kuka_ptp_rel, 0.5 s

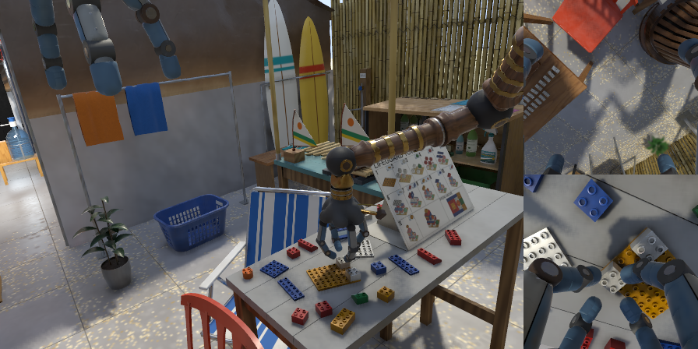R joints 55 49 -114 101 43 -80 -4, 536 -155 53, 1 -1 -100, 44 90 0, 40, tips 0 -29 178, 30 0 178, 0 30 178, -29 0 178. L joints -27 107 70 135 -116 -92 -21, 368 479 633, 0 0 -100, 0 -100 0, 195, tips 0 110 179, 110 0 179, 0 -110 179, -110 0 179. Torso joints 585. Base. Camera -65 571 642, 75 -57 -33, -63 -77 -10

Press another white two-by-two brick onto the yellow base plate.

R: PTP_REL {A1 2.31, A2 1.17, A3 9.13, A4 -7.19, A5 4.22, A6 -1.42, A7 6.52}
R: GRIP(43.0)
R: SET_thumb({thumb_x 0.0, thumb_y -1.5, thumb_z -0.1})
R: SET_ring({ring_x -1.7, ring_y 0.0, ring_z 0.8})
L: PTP_REL {A1 0.04, A2 -0.02, A3 0.08, A4 -0.03, A5 0.06, A6 0.01, A7 0.02}
